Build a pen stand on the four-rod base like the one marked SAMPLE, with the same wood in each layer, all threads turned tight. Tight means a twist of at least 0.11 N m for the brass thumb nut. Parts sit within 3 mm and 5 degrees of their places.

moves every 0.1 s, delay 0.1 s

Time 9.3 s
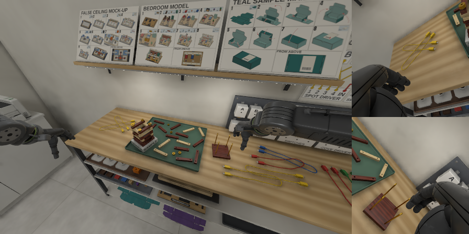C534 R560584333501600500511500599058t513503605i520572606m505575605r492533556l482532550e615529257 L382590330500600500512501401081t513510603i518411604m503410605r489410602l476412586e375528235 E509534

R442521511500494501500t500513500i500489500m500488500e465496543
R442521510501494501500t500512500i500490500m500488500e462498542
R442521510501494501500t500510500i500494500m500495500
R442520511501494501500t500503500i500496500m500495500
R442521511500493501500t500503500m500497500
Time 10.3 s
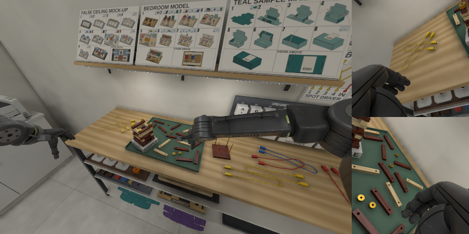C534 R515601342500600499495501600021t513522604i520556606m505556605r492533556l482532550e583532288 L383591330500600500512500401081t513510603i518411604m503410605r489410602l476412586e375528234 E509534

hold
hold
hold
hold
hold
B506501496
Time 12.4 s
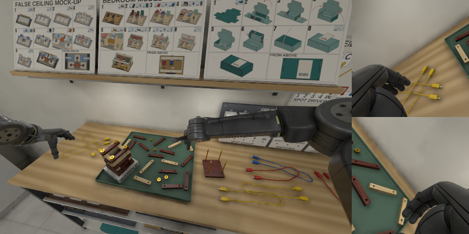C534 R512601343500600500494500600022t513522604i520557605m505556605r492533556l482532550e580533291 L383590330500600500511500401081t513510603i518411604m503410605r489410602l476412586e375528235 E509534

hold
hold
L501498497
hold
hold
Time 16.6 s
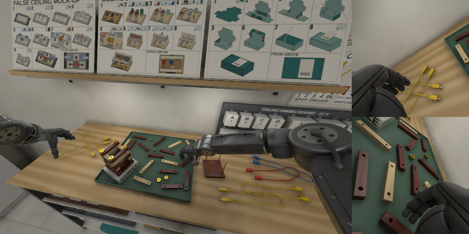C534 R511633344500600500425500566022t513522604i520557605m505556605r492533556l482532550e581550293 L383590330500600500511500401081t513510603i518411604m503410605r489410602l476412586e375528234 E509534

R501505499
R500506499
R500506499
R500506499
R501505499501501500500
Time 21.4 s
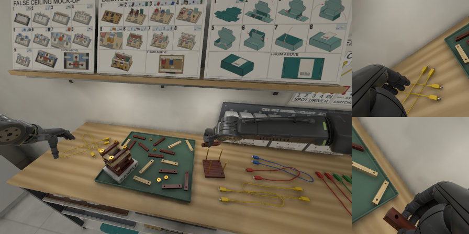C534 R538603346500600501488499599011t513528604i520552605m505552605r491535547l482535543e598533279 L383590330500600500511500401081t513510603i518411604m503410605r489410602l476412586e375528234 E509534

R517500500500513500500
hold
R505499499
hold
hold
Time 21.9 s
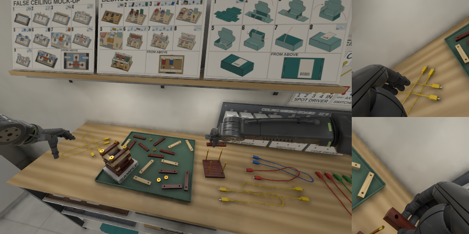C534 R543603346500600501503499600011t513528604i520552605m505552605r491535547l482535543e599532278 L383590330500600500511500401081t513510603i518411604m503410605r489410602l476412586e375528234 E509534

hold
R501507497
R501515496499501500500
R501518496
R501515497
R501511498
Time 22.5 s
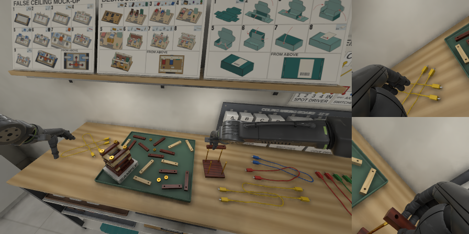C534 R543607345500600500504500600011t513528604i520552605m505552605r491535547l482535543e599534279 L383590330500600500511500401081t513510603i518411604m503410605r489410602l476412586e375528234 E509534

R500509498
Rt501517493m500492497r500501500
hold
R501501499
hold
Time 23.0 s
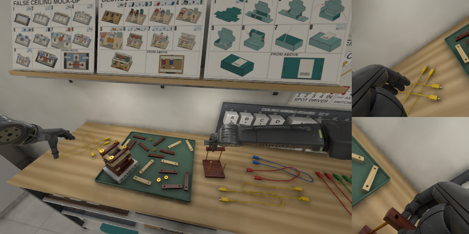C534 R543610345500600500504500600011t512528604i520552605m506552605r491536547l482535543e599536280 L383590330500600500511500401081t513510603i518411604m503410605r489410602l476412586e375528234 E509534

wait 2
R501505499
R501513499
R501522499e496511506
R501530499e496515507
R501534499e495519508
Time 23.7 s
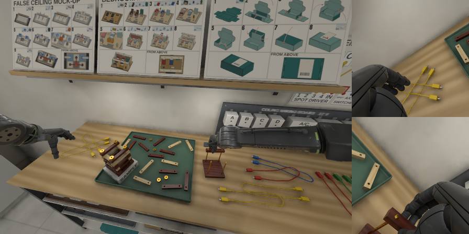C534 R543614345500600500504500600011t512528604i520552605m506552605r491536547l482535543e598538281 L383590330500600500511500401081t513510603i518411604m503410605r489410602l476412586e375528234 E509534

R501537499e495521508
R501537498
R501536499
R500530499
R501523499
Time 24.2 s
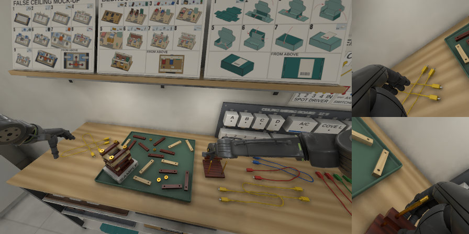C534 R543628345500600499504501600011t512528604i520551605m506552605r491536547l482535543e597546284 L383590330500600500511500401081t513510603i518411604m503410605r489410602l476412586e375528234 E509534

R501514499
hold
R500502499501500500500
hold
R501500499
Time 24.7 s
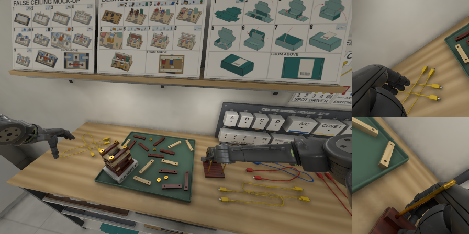C534 R543634345500600500504500600011t512528604i520551605m506552605r491536547l482535543e596551284 L383590330500600500511500401081t513510603i518411604m503410605r489410602l476412586e375528234 E509534

R501500499
Rt501509497i499495498m499496498
Rt499500500i500499500m500499500
Rt500499500i500501500m500501500
Rt500499500i500502500m500502500
Rt500499500i500503500m500503500
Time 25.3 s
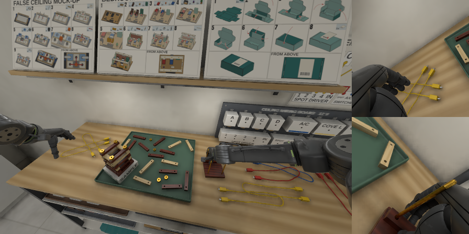C534 R543634345500600500504500600014t512526604i520552605m505552605r491536547l482535543e596551284 L383590330500600500511500401081t513510603i518411604m503410605r489410602l476412586e375528234 E509534

Rt500498500i500503500m500503500
Rt500498500
Rt500498500i500502500r500500501l500499501
Rt500498500m500501500r500497503l501497503
Rr500498505l500499503
R500492499r500499503l500499503
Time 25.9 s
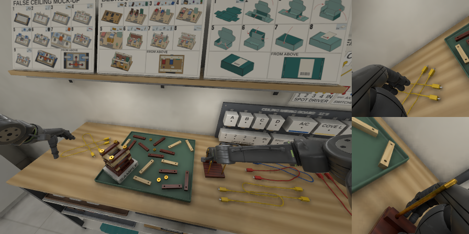C534 R543634345500600500504500600020t512523604i520556605m505556605r492535548l482534544e596551284 L383590330500600500511500401081t513510603i518411604m503410605r489410602l476412586e375528234 E509534

R501478499r500500502l500500505
R501461499r500500502e503473495
R501445499e505463491
R499435498r500500502e504459489
R497431497r500500502e505459486
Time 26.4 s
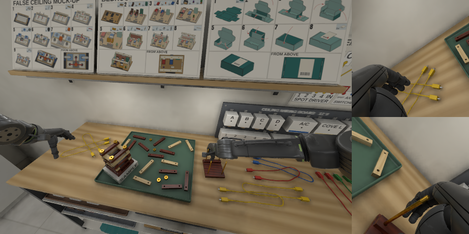C534 R543624345500600500504500600021t512523604i520557605m505557605r492534553l482533550e597544283 L382590330500600500511500401081t513510603i518411604m503410605r489410602l476412586e375528234 E509534

R486443490499499500500e499466491
R469467479499498500500r500500502e488478502
R454493470e479491513
R446512465500498500500e471502521
R444522464500497500500e466509525
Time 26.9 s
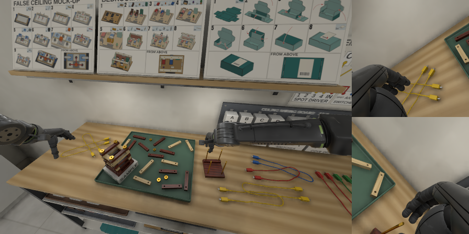C534 R535605340500600500502500600022t512523604i520557605m505557605r492534555l482533550e595532281 L382590330500600500512500401081t513510603i518411604m503410605r489410602l476412586e375528235 E509534

R444527464e461514527
R445528464500497500500e456519527
R444529464e453521526
R444529464500498500500e448524524
R444529464500498500500e445526521
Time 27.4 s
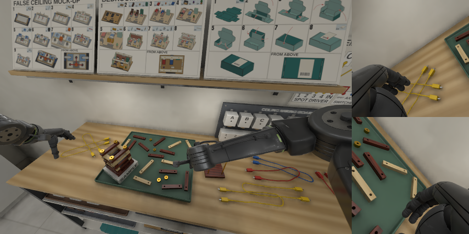C534 R512616326501600500499500600022t512523604i520557605m505557605r492534556l482533550e579538292 L383590330500600500512500401081t513510603i518411604m503410605r489410602l476412586e375528234 E509534

R449526467500497501500e450525516
R457522471e457521511
R469516479e467516506
R483509487e482510503
hold
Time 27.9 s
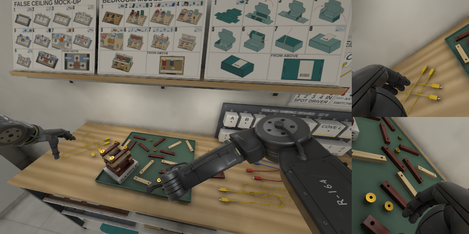C534 R492627314501600500496500600022t512523604i520557605m505557605r492534556l482533550e560547298 L383591330500600500512500401081t513510603i518411604m503410605r489410602l476412586e375528235 E509534

hold
hold
hold
R500510499
R499520500
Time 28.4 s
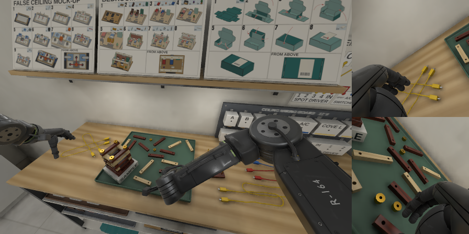C534 R490627312500600500496500600022t512523604i520557605m505557605r492534556l482533550e558548298 L383590330500600500511500401081t513510603i518411604m503410605r489410602l476412586e375528234 E509534

R499525500
R500523500
R501515499
R501508499
hold
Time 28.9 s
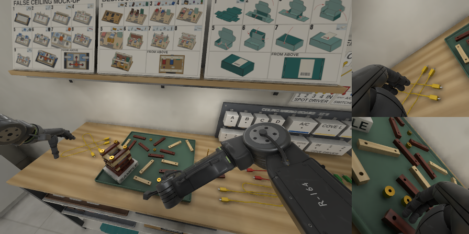C534 R490636313500600500496500600022t512523604i520557605m505557605r492534556l482533550e557554298 L383590330500600500511500401081t513510603i518411604m503410605r489410602l476412586e375528234 E509534

hold
hold
Rt501502500i500497500m500498500
Rt501504500i500495500m500495500
Ri500495500
Rt500503500i500495500m500495500
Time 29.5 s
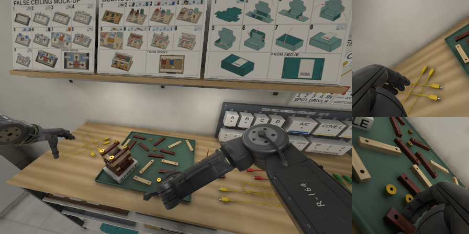C534 R490636313500600500496500600018t513524604i520554605m505555605r492534556l482533550e556555298 L383590330500600500511500401081t513510603i518411604m503410605r489410602l476412586e375528234 E509534

Rt500499500i500499500m500499500
Rt501506499i500497499m500497499r500500499
Rt501514495i499494497m499495497r500500497l500500498
Rt502519493i499491496m499492496l501500498
hold
Rt502517494i498490497m500491496r500500498l501500498
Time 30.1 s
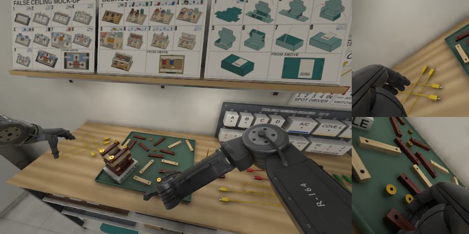C534 R490636313500600500496500600011t513527604i520551605m505551605r492534553l482533548e556555298 L383590330500600500511500401081t513510603i518411604m503410605r489410602l476412586e375528234 E509534

Rr500500498
Rr500500498l500500498
R501497499m499492497r500500498l500500498
R503487499e501489500 Le500500501
R507475501500501500500r500500498l500500498e508480499
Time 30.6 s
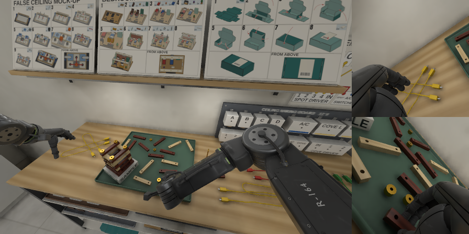C534 R490636313500600500496500600011t513527604i519551605m505551605r492533551l482533546e557555298 L383590330500600500511500401081t513510603i518411604m503410605r489410602l476412586e375528234 E509534

R521465505e521471496
R536460509
R547458513500502500500t501517494r500501499l500501499e548463487
R552457514e549458481
R554458515500502500500e549460476
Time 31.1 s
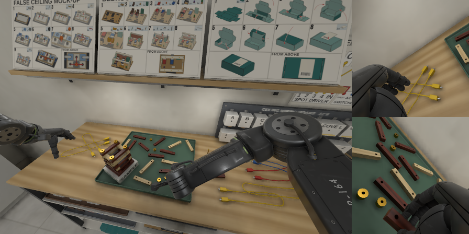C534 R499623315500600500497500600011t513527604i519551605m505551605r492533549l482534544e567544296 L383590330500600500511500401081t513510603i518411604m503410605r489410602l476412586e375527234 E509534

R554458515500502500500e550464471
R555460515r500501499l500501499e551470467
R557464515500502500500
R560473516500502500500
R562483517500503500500
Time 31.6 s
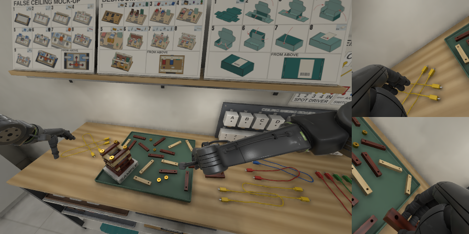C534 R521607322500600500500500600011t512527604i519551605m505551605r492535548l482535543e589530285 L383590330500600500511500401081t513510603i518411604m503410605r489410602l476412586e375527234 E509534

R555491515r499501499e536499469
R545496512
R529498507
R515499503500501499500
hold
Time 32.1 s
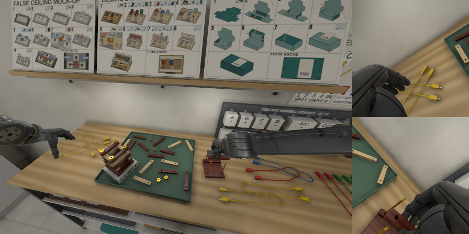C534 R541603328500600500502500600011t512527604i519551605m505551605r491536547l482535543e603529272 L382590330500600500511500401081t513510603i518411604m503410605r489410602l476412586e375527235 E509534

hold
hold
hold
R500507498
R500514498
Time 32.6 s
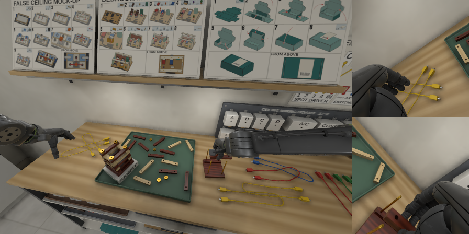C534 R543603329500600500503500600011t512527604i519551605m505551605r491536547l481535543e604529272 L383590330500600500511500401081t513510603i518411604m503410605r489410602l476412586e375527235 E509534

R500517498
R500514498
R500511498
R501508499
R501505499
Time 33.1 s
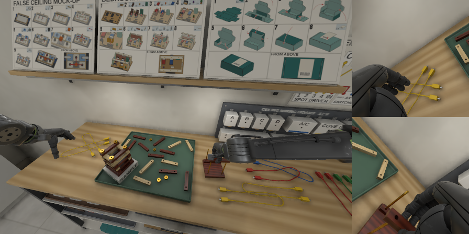C534 R542608328501600500503500600011t512527604i519551605m505551605r491536547l481535543e604532274 L382590330500600500511500401081t513510603i518411604m503410605r489410602l476412586e375527234 E509534

hold
hold
hold
hold
R501506499
R501513499
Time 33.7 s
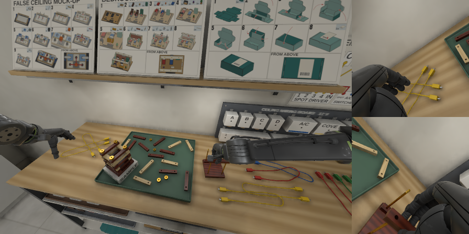C534 R543610329501600500503500600011t512527604i519551605m505551605r491536547l481535543e604533274 L383590330500600500511500401081t513510603i518411604m503410605r489410602l476412586e375527235 E509534

R501523499
R501530499500500501500e501527507
R501534499e501531507
R501537499
R501537498
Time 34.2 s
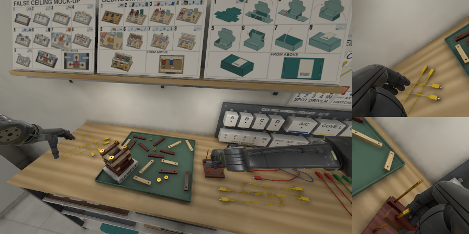C534 R543620329500600500503500600011t512527604i519551605m505551605r491536547l481535543e604540276 L383590330500600500511500401081t513510603i518411604m503410605r489410602l476412586e375527235 E509534

R501536498
R500530498
R501523499
R501514499
hold
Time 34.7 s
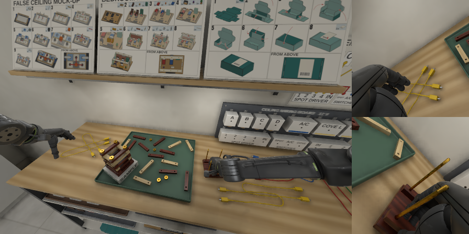C534 R543633328500600500503500600011t512527604i519551605m505551605r491536547l481535543e603550279 L382590330500600500511500401081t513510603i518411604m503410605r489410602l476412586e375527234 E509534

hold
hold
hold
Rt500509497i500495498m500496498
Rt501500500i500499500m500499500
Rt500499500i500501500m500501500
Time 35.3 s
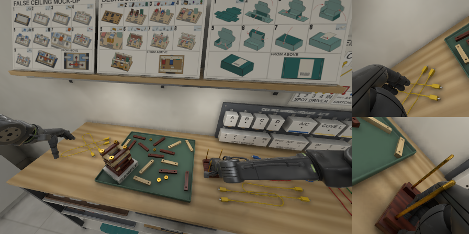C534 R543634329500600500503500600011t512527604i519551605m505551605r491536547l481535543e603552279 L383590330500600500511500401081t513510603i518411604m503410605r489410602l476412586e375527235 E509534

Rt500499500i499502500m500502500
Rt500499500i500503500m500503500
Rt500498500i500503500m500503500
Rt500497500
Rt500498500i500502500m500502500r500500501l500500501
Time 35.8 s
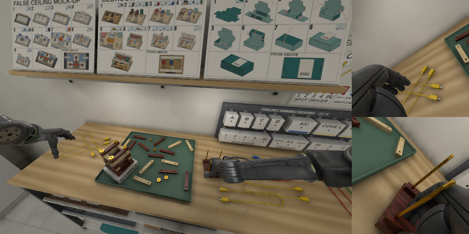C534 R543634328500600500503500600019t512523604i519555605m505555605r491536547l481535543e603552279 L383590330500600500511500401081t513510603i518411604m503410605r489410602l476412586e375527235 E509534

Rr500498505l501497503
Rr500499504l500499503
R500492499r500498504l501498505e500492500
R500480499i501501500r500500504e501485498
R500463499r500500504l501499503e504474494
R501448499m501501500e505466490
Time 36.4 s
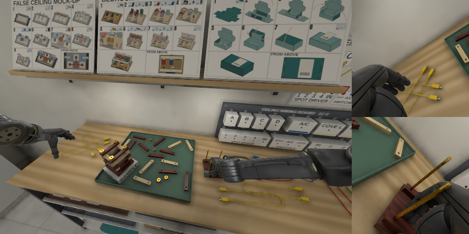C534 R542632328500600500503500600021t512523604i519556605m505556605r491534552l482533548e603550279 L382590330500600500511500401081t513510603i518411604m503410605r489410602l476412586e375527234 E509534

R501437499r500500502l500500501e506460486
R500433499l500500501e504459485
R488445499
R469468501
R451494502
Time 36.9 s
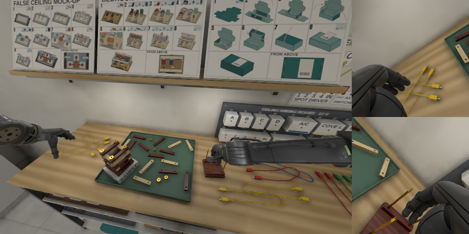C534 R542609329500600500503500600022t512522604i520557605m506557605r491534555l482532550e604535274 L382590330500600500511500401081t513510603i518411604m503410605r489410602l476412586e375527235 E509534

R441512503500500499500e451505540
R437522503e444511541
R437526502e441516538
R437527501e441521533
R437527502500501501500e440523528
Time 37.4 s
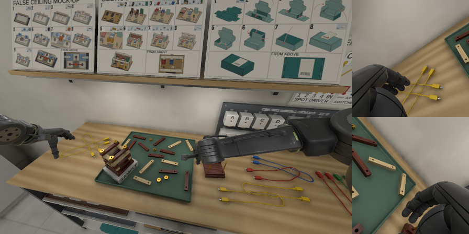C534 R519612330501600500503500600022t512522604i520557605m506557605r491534556l482532550e586536288 L383590330500600500512500401081t513510603i518411604m503410605r489410602l476412586e375527234 E509534

R437527502
R437527502
R442525502501500500500
R451521501
R465515501
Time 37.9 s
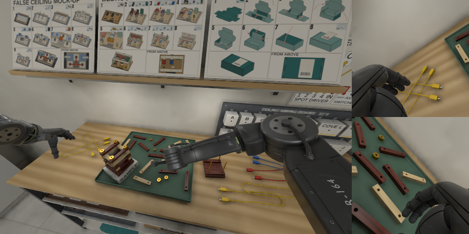C534 R494623331501600499504501600022t512522604i520557605m506557605r491534556l482532550e561547298 L383590330500600500512500401081t513510603i518411604m503410605r489410602l476412586e375527234 E509534

R481508500
hold
hold
hold
hold
